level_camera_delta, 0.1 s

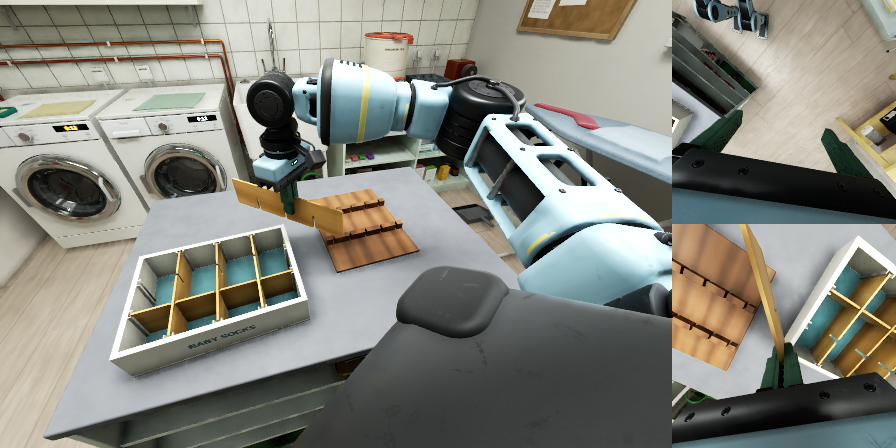R -94 323 428, 1 100 -1, -47 0 -88, 3. L -433 176 -201, 0 100 0, -69 0 -72, 110. Base. Head -46 41. Camera 467, 0 65 76, 100 0 0

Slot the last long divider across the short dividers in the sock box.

R475500484500482500497 L500500500 B500500500
